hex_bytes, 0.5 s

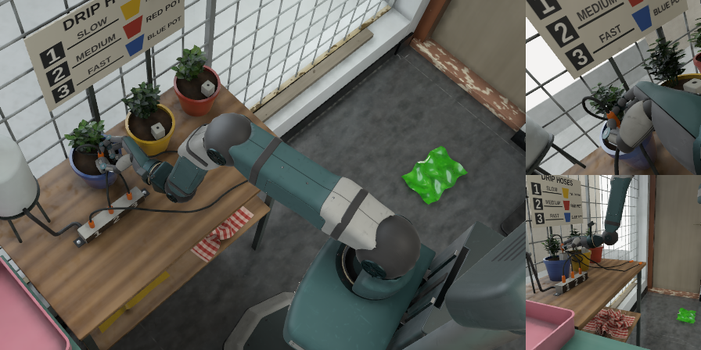R -251 1329 721, -95 30 -8, -9 -2 100, 0, tips 17 34 106, 19 57 109, 5 40 64. Camera 1487, 11 88 46, 99 -12 0

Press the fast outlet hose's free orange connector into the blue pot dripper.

7637F982C7F57FC801FFF800800800800800800800800800
